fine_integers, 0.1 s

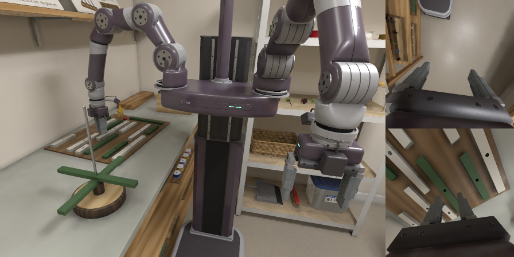R 33 -549 94, 1 1 -100, 52 86 1, 38. L 499 245 239, 0 0 -100, 0 100 0, 94. Base. Camera 898 82 531, -90 -19 -39, -22 98 2
3320,-54936,9353,8418,30179,136,3780,49897,24523,23935,-3,-31391,-13,9400,0,0,0

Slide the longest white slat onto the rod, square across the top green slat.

-2490,-55801,8643,6652,30714,94,3780,49898,24528,23939,-3,-31384,-14,9400,1,5,0
